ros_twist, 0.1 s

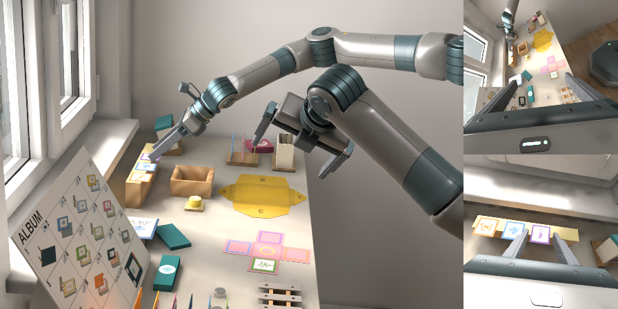R 776 -623 93, 65 -24 -72, -35 -94 -1, 64. L 656 55 338, -7 -73 -68, -84 41 -36, 128. Base. Camera 1132 1141 784, -29 -89 -36, -95 29 6

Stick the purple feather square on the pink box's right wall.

right_twist: {linear: {x: 0.000, y: 0.000, z: 0.000}, angular: {x: 0.00, y: 0.00, z: 0.00}}
right_gripper: {position: 0.064}
left_twist: {linear: {x: 0.000, y: 0.000, z: 0.000}, angular: {x: 0.00, y: 0.00, z: 0.00}}
left_gripper: {position: 0.128}
cmd_vel: {linear: {x: 0.000, y: 0.000}, angular: {z: 0.00}}
